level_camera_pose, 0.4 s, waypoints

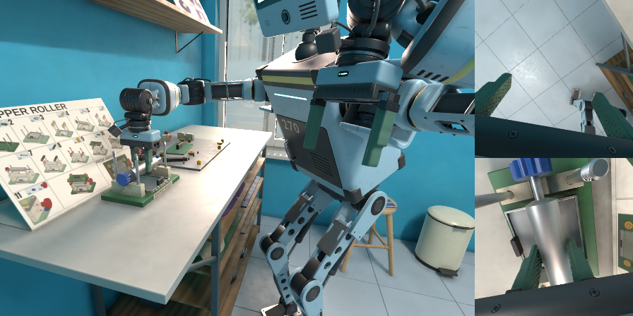R -289 294 748, 0 100 0, -97 0 26, 33. L 157 103 371, -14 98 -15, -41 8 91, 110. Base. Camera 370, 1 32 95, 100 -4 0
R428573437500600500403500526033 L539526343486598485459508591110 B500500500

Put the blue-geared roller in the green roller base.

R428578437500600500403500526023
